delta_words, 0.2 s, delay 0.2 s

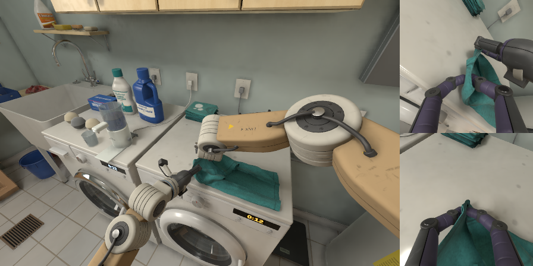R 36 453 503, 3 69 72, 100 -8 4, 0, tips 0 -10 145, 0 6 144. L -17 457 393, 44 45 78, 68 -73 5, 0, tips 0 10 144, 0 -6 144. Base. Head -3 36. Camera 492, 0 58 81, 100 0 0

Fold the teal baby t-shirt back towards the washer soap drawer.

R left 11 down 15 away 2 tipleft 3t500516492i500478488 L left 11 down 13 away 1 tipaway 2 cw 3 tipleft 6t500486493i500521489 B500500500
